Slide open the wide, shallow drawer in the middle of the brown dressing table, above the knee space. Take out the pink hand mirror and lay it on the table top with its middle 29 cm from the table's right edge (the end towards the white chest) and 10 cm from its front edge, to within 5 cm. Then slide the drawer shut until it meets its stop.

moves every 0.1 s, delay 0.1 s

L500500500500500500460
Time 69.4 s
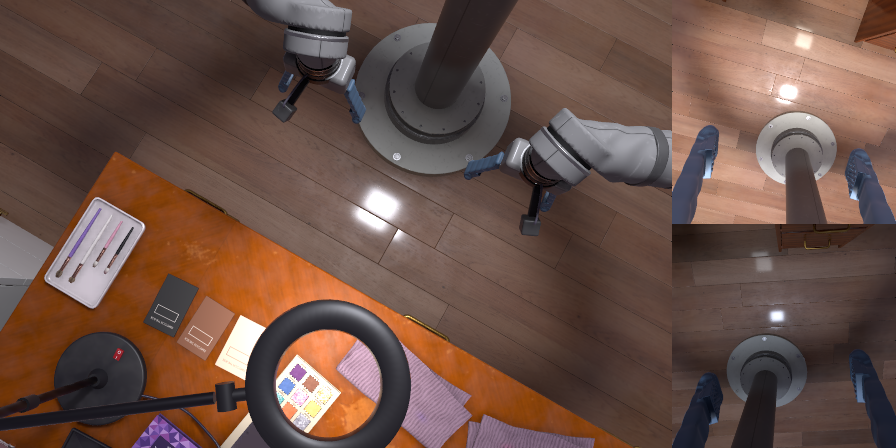C583 R490736333500600500408500540124e436670396 L570738295500600500408500540124e653684296

L499505496500499501460
L497514491499496504460
L495522485498493507500
L493527482496489511460
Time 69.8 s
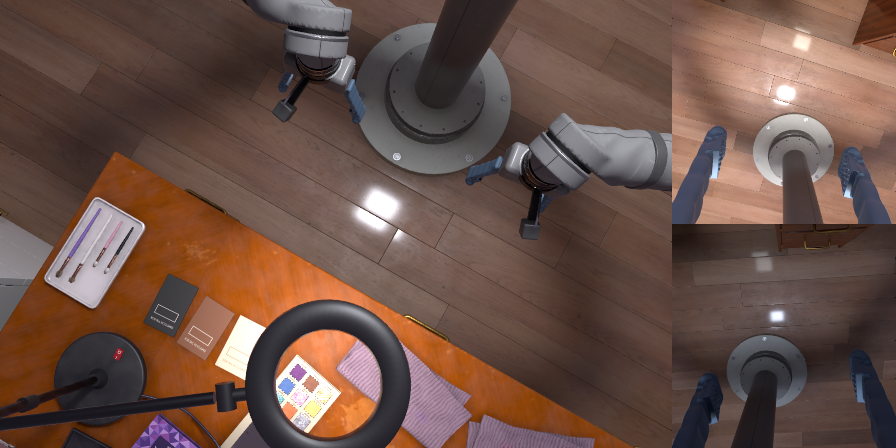C583 R490736333500600500408500540124e436670396 L569741292496600499407497536086e654687297

L493528481495486514460
L493529481494485516468
L493529480494485516500
L492529479494484516500
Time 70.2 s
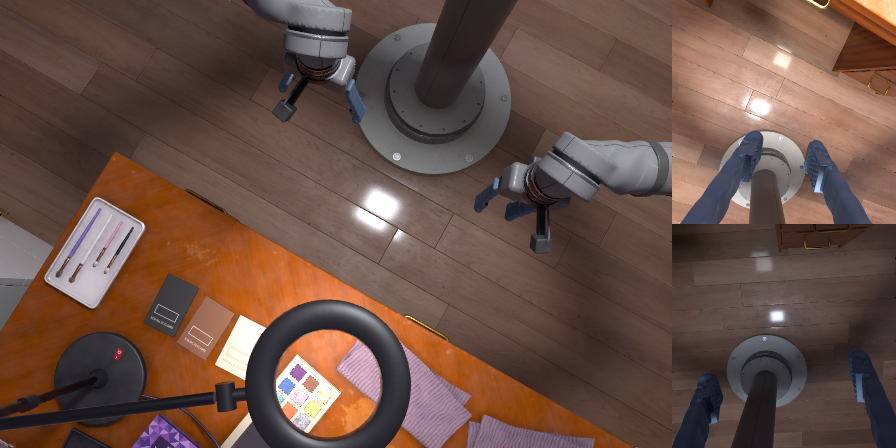C583 R490736333500600500408500540124e436670396 L567751286481598492404483521043e662698302

L492528479494484516500e521532521
L493528479494484517500
L493528480494484517500
L493528479494484517500
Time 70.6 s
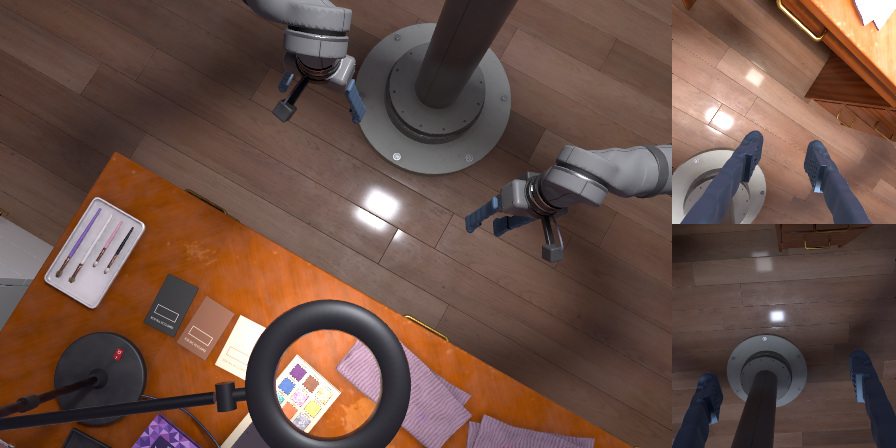C583 R490736333500600500408500540124e436670396 L565761278466592481406466504043e668708309

L493528479494484516500
L493528479494484516500
L493528479494484516500
L493527480494484517500
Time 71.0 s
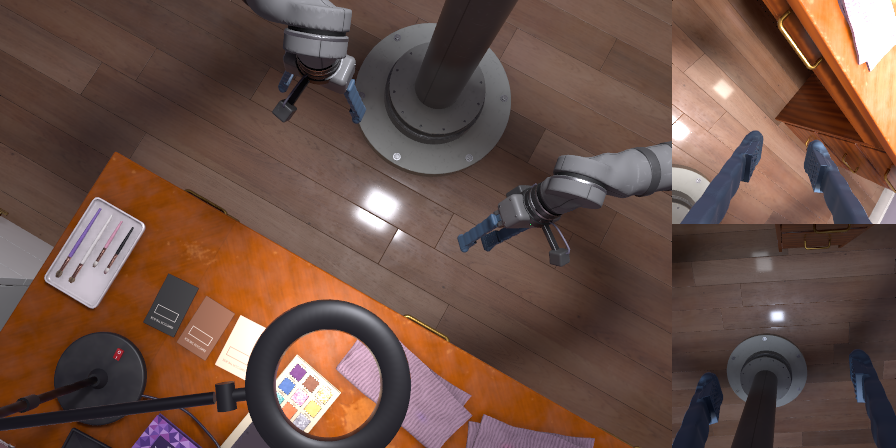C583 R490736333500600500408500540124e436670396 L562771271455583468414449490043e672717316

L493527480494484517500
L493527480493484517500
L494528479493484516500
L494527479494484516500
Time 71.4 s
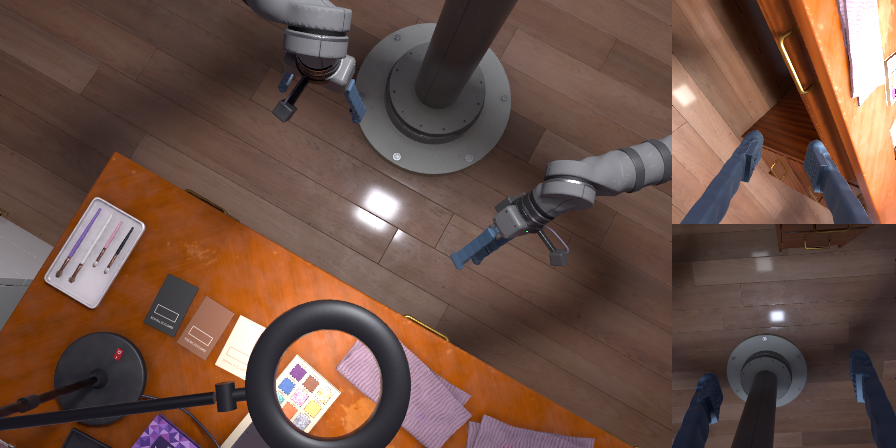C583 R490736333500600500408500540124e436670396 L560780264448571453429433479043e672727324

L493526479494484517500
L492526478494484517500
L492526478494484516500
L492525477494484516500
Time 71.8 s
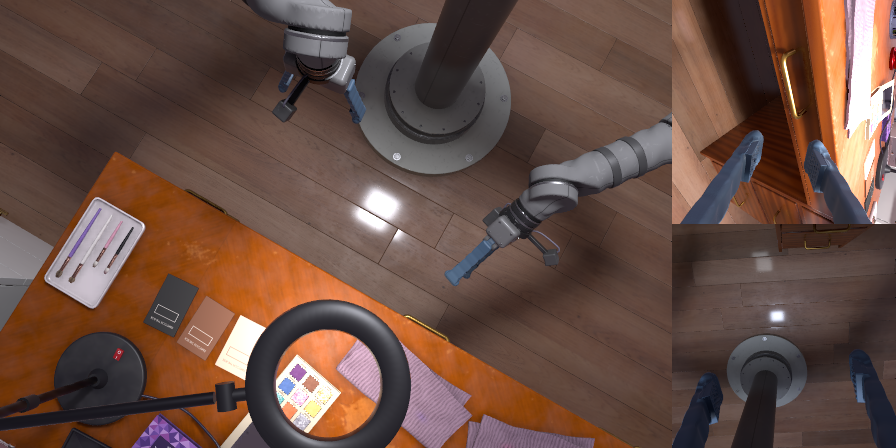C583 R490736333500600500408500540124e436670396 L557789256445557439447420472043e666740335

L492524477494483516500
L491524476494483516500e453539543
L490523475494484516500
L489523472494484515500
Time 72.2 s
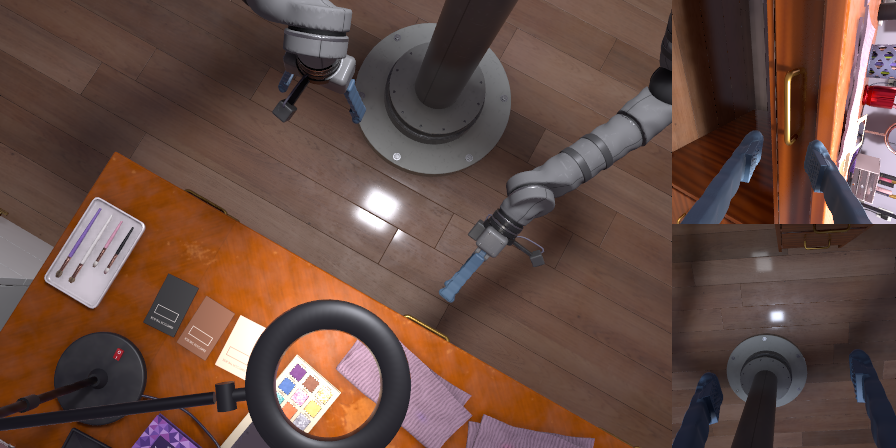C583 R490736333500600500408500540124e436670396 L555796249448545427466411469043e656750345

L488522474496487512500
L487519477498491508500
L490513483
L493506490
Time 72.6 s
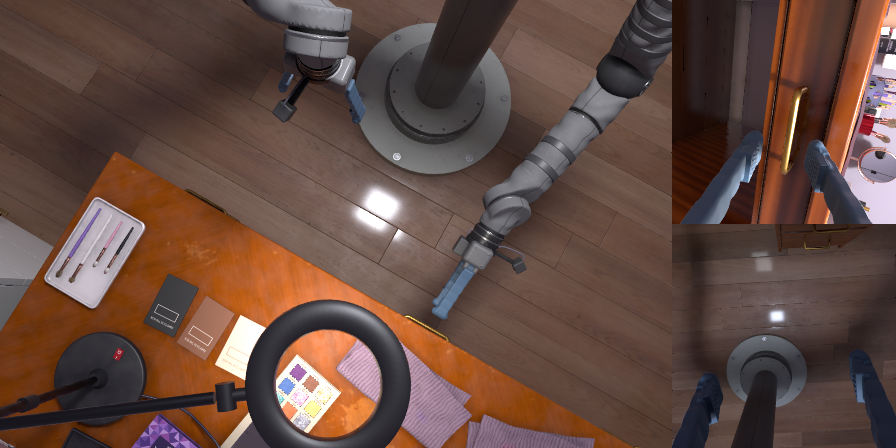C583 R490736333500600500408500540124e436670396 L551804239453535419482406470043e632758354

hold
hold
hold
L495500492500500500491
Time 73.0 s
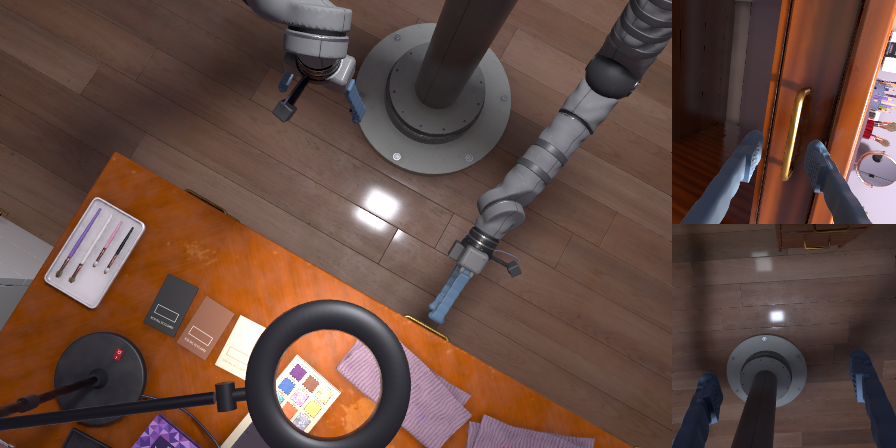C583 R490736333500600500408500540124e436670396 L550804238453535419483406470043e630758354

L490501484
L487502478
L487503478
L489504480
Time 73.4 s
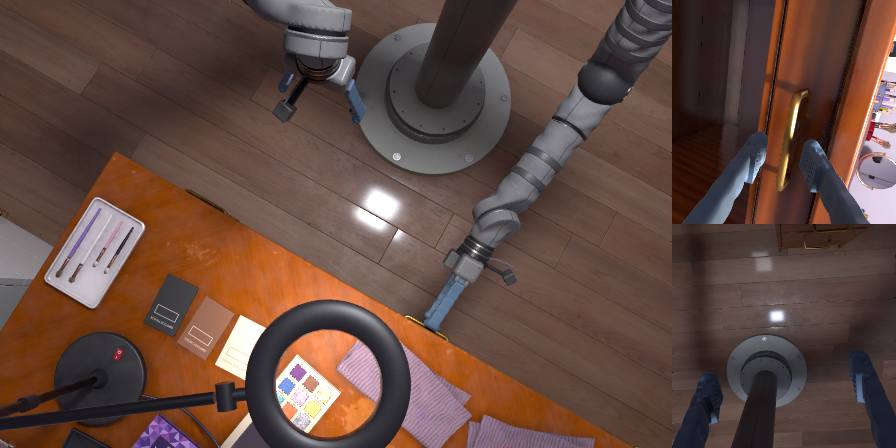C583 R490736333500600500408500540124e436670396 L546805232453534419483406470034e623756349

L491505484
L493504491500500500500
L497502496
hold
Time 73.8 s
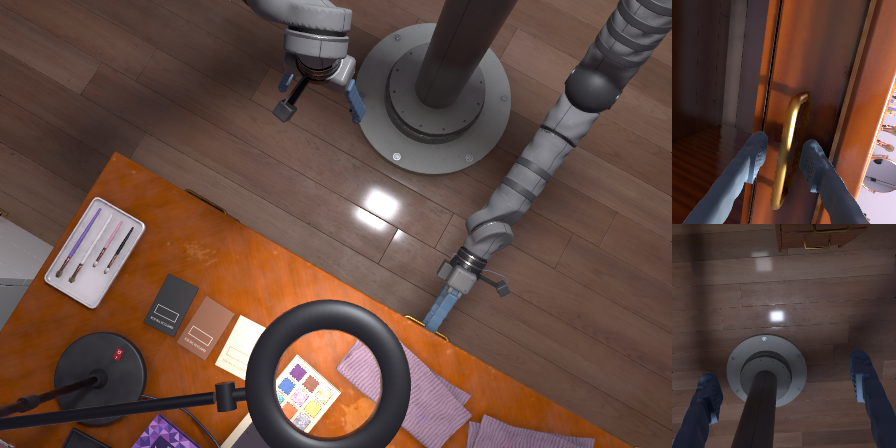C583 R490736333500600500408500540124e436670396 L544806228453534419483406470034e618754346

hold
hold
L500500500500500500466
hold
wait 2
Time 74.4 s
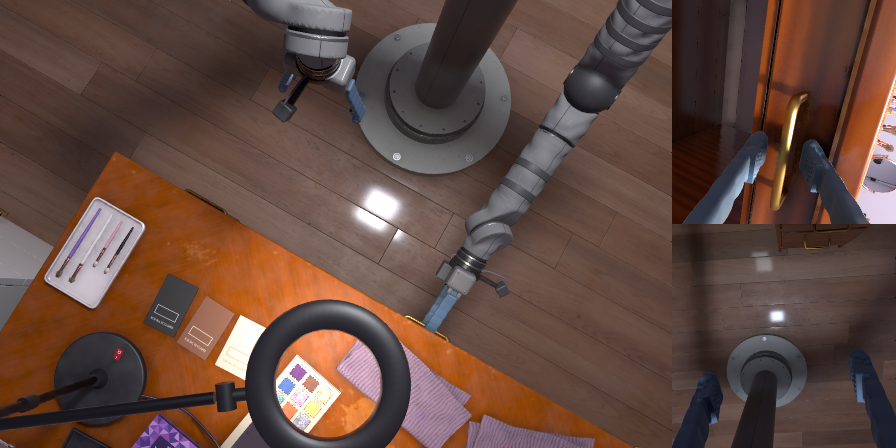C583 R490736333500600500408500540124e436670396 L544806228453534418483406470018e617754346

hold
hold
L503499505
L508499514
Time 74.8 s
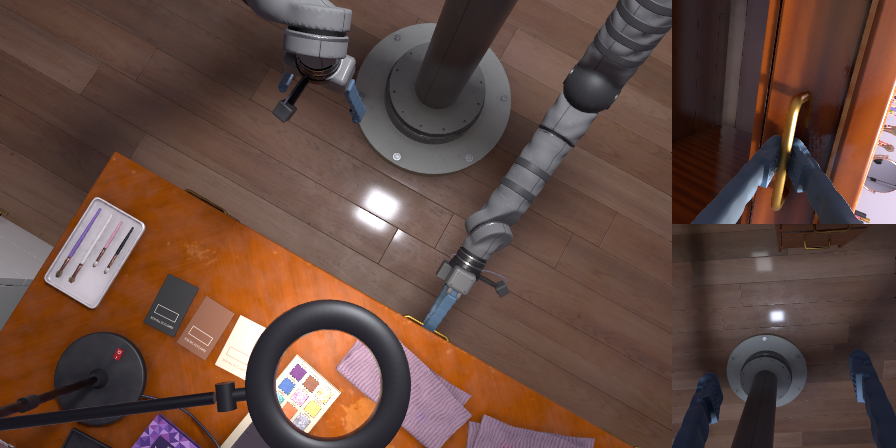C583 R490736333500600500408500540124e436670396 L544806228453534418483406470001e617754346

L516499528e531513523
L524499541e543517534
L529499551e548517543
L532499556e548514549
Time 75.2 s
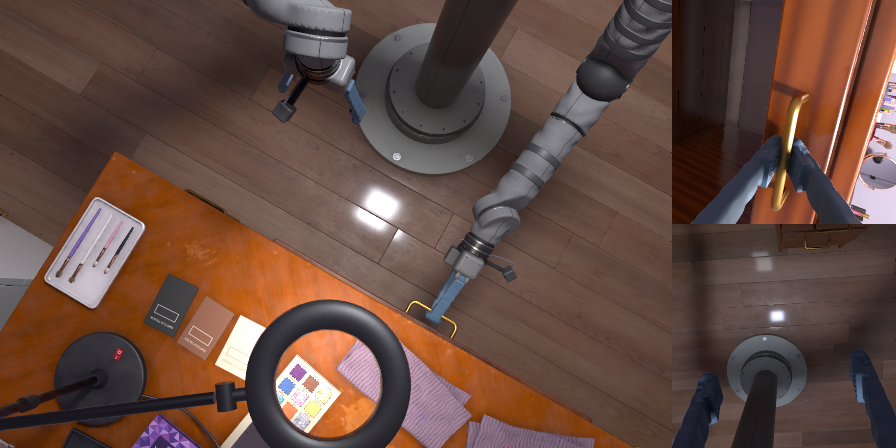C583 R490736333500600500408500540124e436670396 L551806240454534418483406470002e629759357

L533499558e546510552
L534500558e543506553
L534500558e539502555
L534500559e535498557
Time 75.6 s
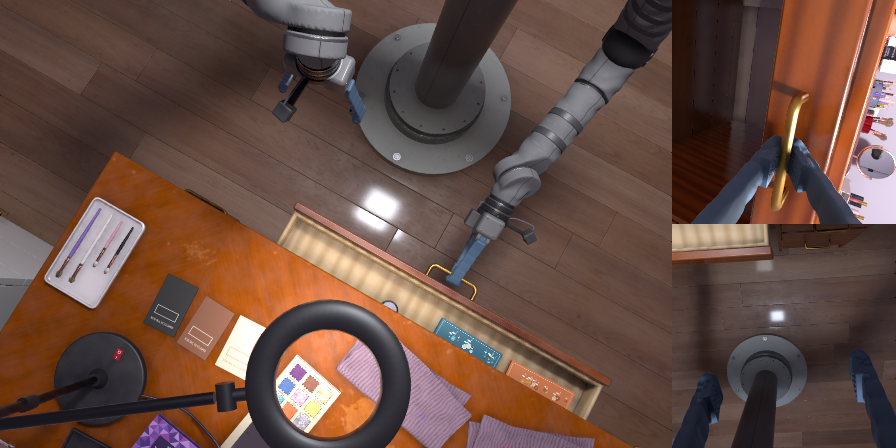C583 R490736333500600500408500540124e436670396 L562806260453534418483406470002e644762376

L534500559e532495559
L535500559e528491561
L534500557e524488560
L532500555e519485558
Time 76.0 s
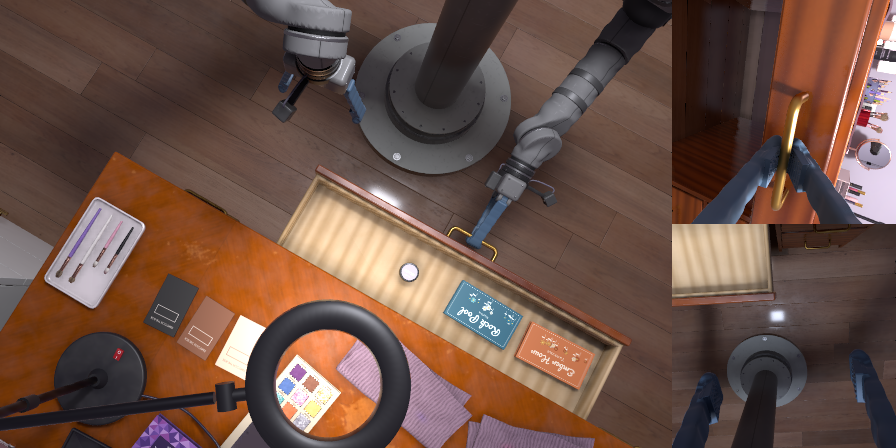C583 R490736333500600500408500540124e436670396 L574806281453534418483406470002e654759397

L528500547e514485551
L522500537e509487540
L515500524e505490527
L508500513e502495514
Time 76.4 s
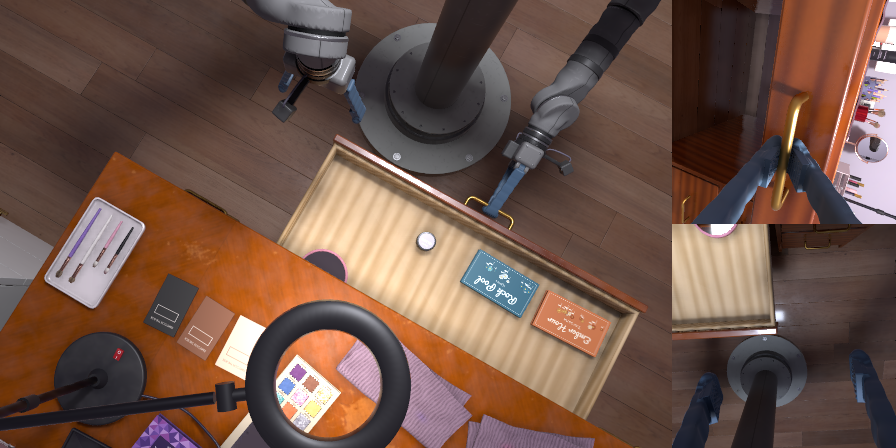C583 R490736333500600500408500540124e436670396 L582806295453534419483406471002e657755412

Le501498505
hold
hold
hold
R502507492499500501500 L501500500500500499522
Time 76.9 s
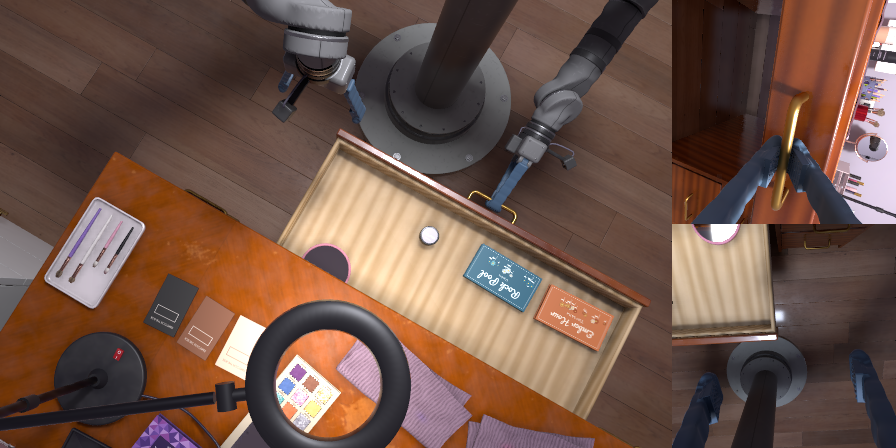C583 R490736333500600500408500540124e436670396 L583806296453534419483406470002e657754413

R505515482497501501500
R508526469494501503500
R511532460491502505500
R512537454488502506500
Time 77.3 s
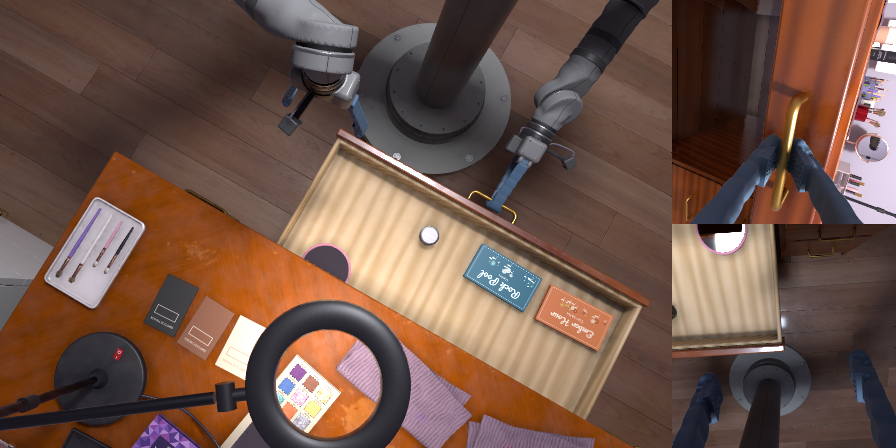C583 R493743324497600495409499541124e439675390 L583806296453534418483406470027e658754413

R513539452486502506500
R513540451486502506500
R513540450486502507500
R512540450486502507500
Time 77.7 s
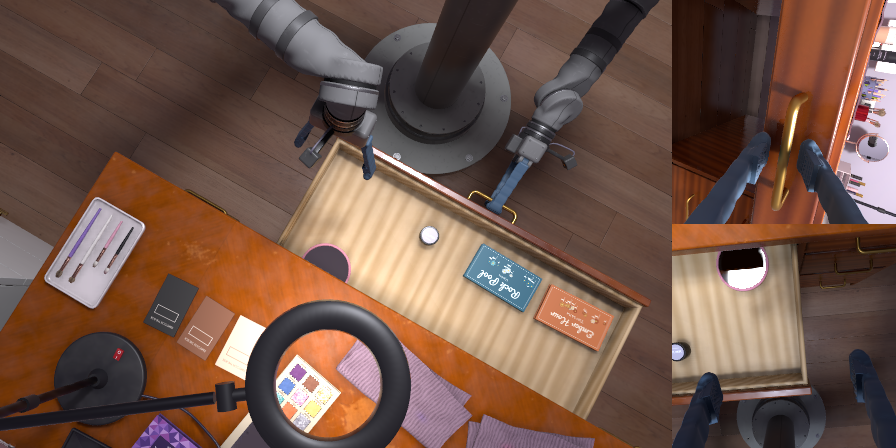C583 R497756307489598481410499544124e446685380 L583806296453534419483406470028e658754413

R511541451485502507500
R508542452485502506500
R505544453485502506500
R501546455485503506500
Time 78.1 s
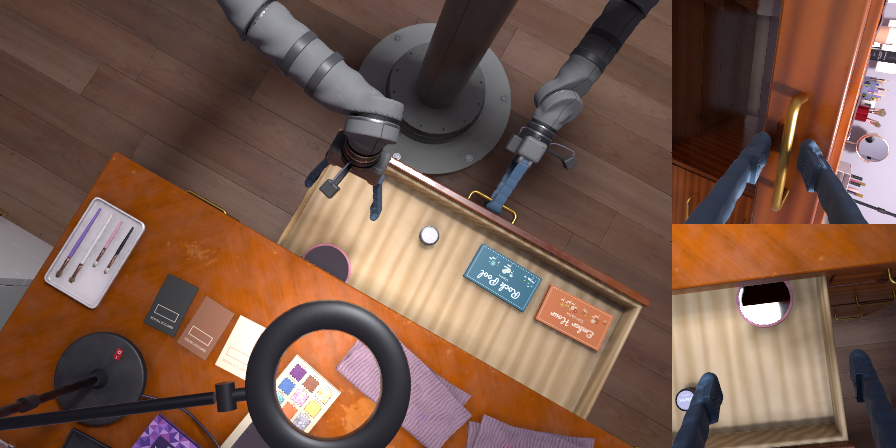C583 R500771291481592467411499546124e456697372 L583806296453534418483406470028e658754413

R498547457485502507500
R494547460486502507500
R491545464488501506500
R490538472491501504500
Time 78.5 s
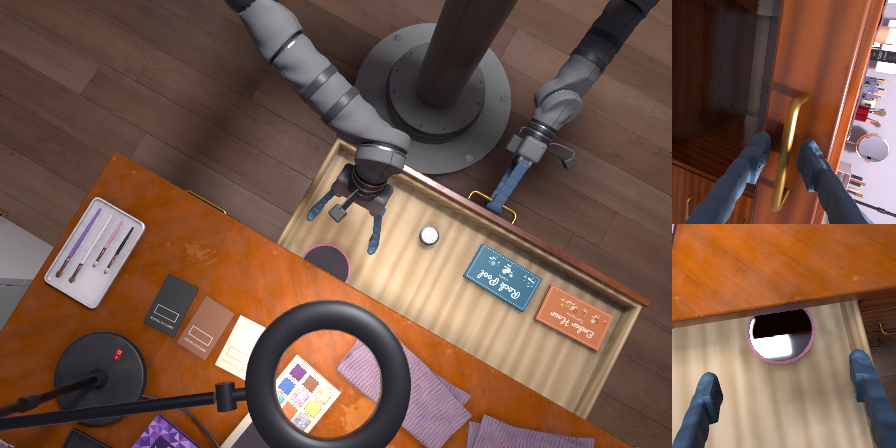C583 R499785278474586455413499549124e463706369 L583806296453534418483406470028e658754413

R491528480
R495516489
R497507495
hold
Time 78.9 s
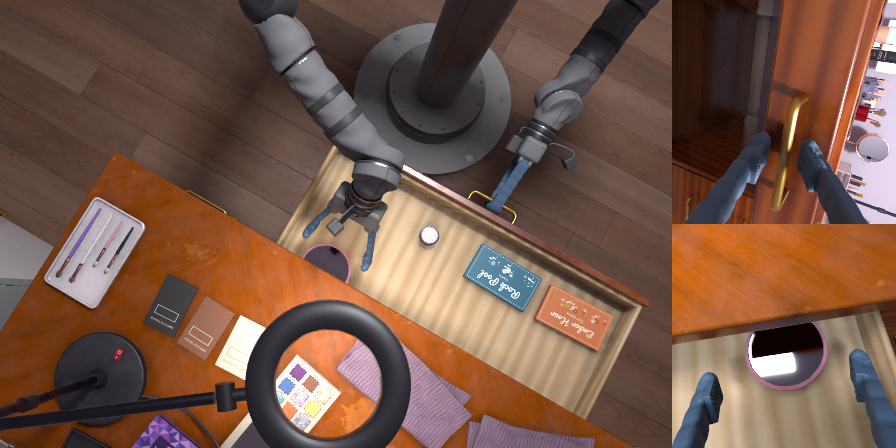C583 R496794272471582451413500550124e469712368 L583806296453534419483406470028e658754413

hold
hold
R496508495
R492517489e509503495
R489526484e516506492
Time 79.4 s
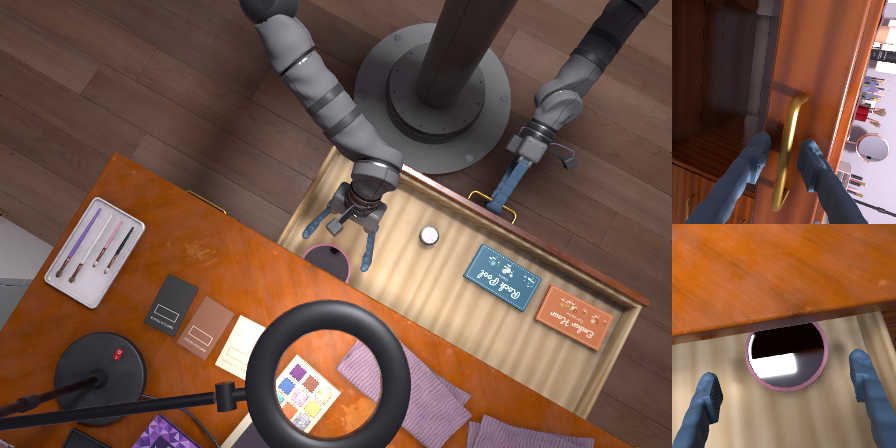C583 R496796271472582450413500550124e471713368 L583806296453534419483406470028e658754413

R488529482e520508491
R489527484
R491522487
R493517490
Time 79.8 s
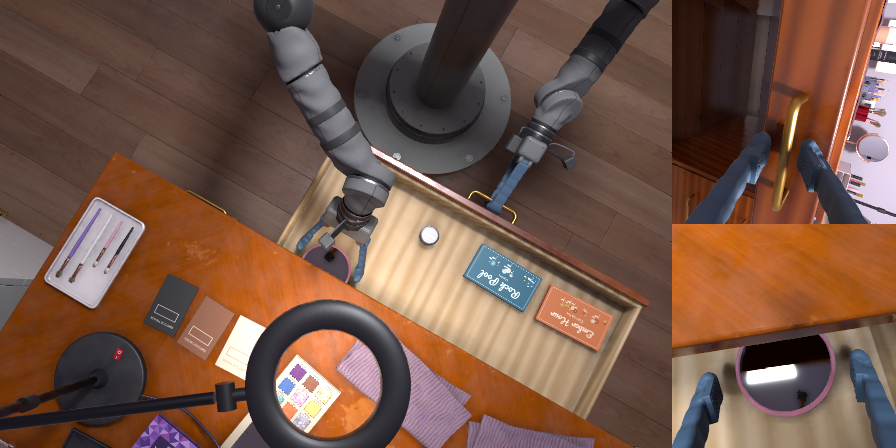C583 R492805265472582451413500550124e478716364 L583806296453534419483406470028e658754413

R495514492
R496509494
hold
hold
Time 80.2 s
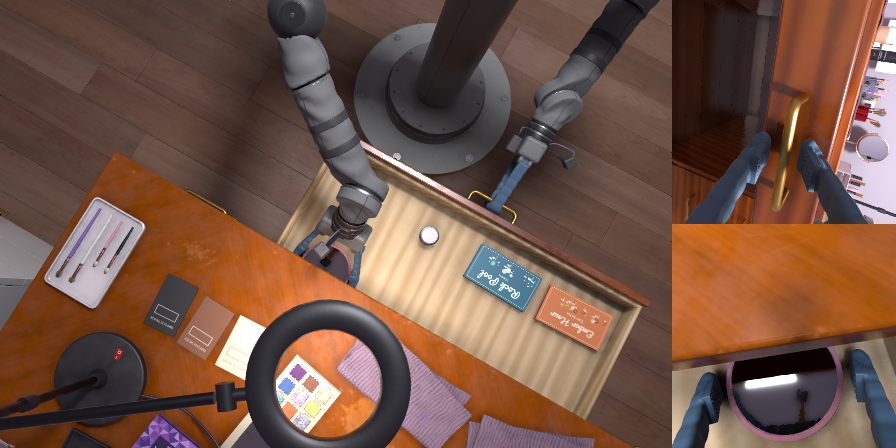C583 R490810262472582450413500549124e481718363 L583806296453534419483406470028e658754413

hold
R500500500500500500460
R500500500500500500460
R500500500500500500460
hold
